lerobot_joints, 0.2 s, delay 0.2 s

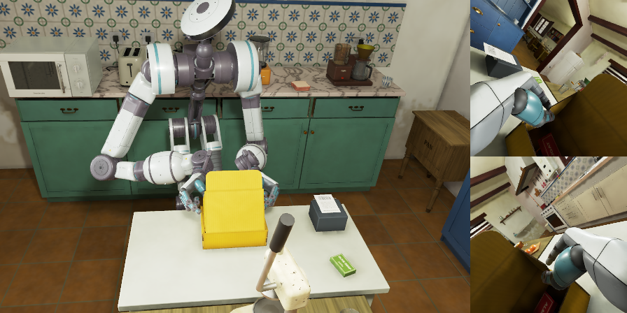R joints 44 35 -57 129 -43 -94 156, 630 -117 110, 92 26 -29, 27 -96 -1, 7, tips 22 38 153, 24 77 155, 9 54 90. L joints 21 13 -21 128 -34 -51 121, 668 110 112, 82 -50 -27, -52 -85 0, 0, tips 21 -48 154, 26 -66 154, 9 -56 78. Torso joints 434. Base. Camera 1706 -341 1034, -81 26 -53, 28 96 4
{"right_j1.pos": 44.4, "right_j2.pos": 34.9, "right_j3.pos": -57.5, "right_j4.pos": 129.2, "right_j5.pos": -43.2, "right_j6.pos": -94.2, "right_j7.pos": 155.6, "right_grip.pos": 6, "right_thumb_x.pos": 21.7, "right_thumb_y.pos": 38.4, "right_thumb_z.pos": 152.9, "right_index_x.pos": 24.2, "right_index_y.pos": 77.0, "right_index_z.pos": 154.6, "right_middle_x.pos": 8.7, "right_middle_y.pos": 54.4, "right_middle_z.pos": 90.4, "left_j1.pos": 21.0, "left_j2.pos": 13.2, "left_j3.pos": -20.9, "left_j4.pos": 127.8, "left_j5.pos": -34.2, "left_j6.pos": -50.9, "left_j7.pos": 121.0, "left_grip.pos": 0, "left_thumb_x.pos": 20.7, "left_thumb_y.pos": -47.5, "left_thumb_z.pos": 153.7, "left_index_x.pos": 26.0, "left_index_y.pos": -66.1, "left_index_z.pos": 153.9, "left_middle_x.pos": 8.7, "left_middle_y.pos": -56.2, "left_middle_z.pos": 78.3, "t1.pos": 434.1, "forward.pos": 0.0, "left.pos": 0.0, "turn_left.pos": 0.0}

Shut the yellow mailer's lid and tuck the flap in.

{"right_j1.pos": 36.4, "right_j2.pos": 39.8, "right_j3.pos": -51.6, "right_j4.pos": 136.5, "right_j5.pos": -43.4, "right_j6.pos": -89.6, "right_j7.pos": 152.5, "right_grip.pos": 26, "right_thumb_x.pos": 21.6, "right_thumb_y.pos": 21.6, "right_thumb_z.pos": 152.9, "right_index_x.pos": 21.6, "right_index_y.pos": 94.4, "right_index_z.pos": 154.6, "right_middle_x.pos": 8.7, "right_middle_y.pos": 54.4, "right_middle_z.pos": 92.4, "left_j1.pos": 21.5, "left_j2.pos": 13.6, "left_j3.pos": -21.2, "left_j4.pos": 127.4, "left_j5.pos": -33.2, "left_j6.pos": -51.4, "left_j7.pos": 120.3, "left_grip.pos": 0, "left_thumb_x.pos": 25.7, "left_thumb_y.pos": -70.5, "left_thumb_z.pos": 144.7, "left_index_x.pos": 27.9, "left_index_y.pos": -49.9, "left_index_z.pos": 147.2, "left_middle_x.pos": 8.8, "left_middle_y.pos": -56.3, "left_middle_z.pos": 78.2, "t1.pos": 434.2, "forward.pos": 0.0, "left.pos": -0.1, "turn_left.pos": 0.0}
